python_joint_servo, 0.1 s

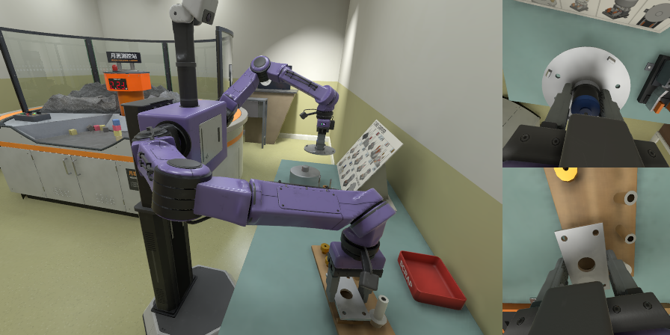R joints 99 52 72 76 -53 -96 -52, 586 -364 50, 0 0 -100, 97 23 0, 60. L joints 149 34 24 96 -21 -82 49, 521 282 180, 0 0 -100, 0 -100 0, 43. Torso joints 725. Base. Camera 466 -782 507, -22 89 -40, 97 24 2
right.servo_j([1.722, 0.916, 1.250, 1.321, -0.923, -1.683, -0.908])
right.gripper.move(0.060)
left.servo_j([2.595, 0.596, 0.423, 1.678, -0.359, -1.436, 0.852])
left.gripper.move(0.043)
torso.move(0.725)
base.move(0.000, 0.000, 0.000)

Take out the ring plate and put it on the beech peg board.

right.servo_j([1.676, 0.914, 1.266, 1.317, -0.962, -1.643, -0.923])
right.gripper.move(0.050)
left.servo_j([2.600, 0.596, 0.424, 1.678, -0.354, -1.443, 0.854])
left.gripper.move(0.033)
torso.move(0.723)
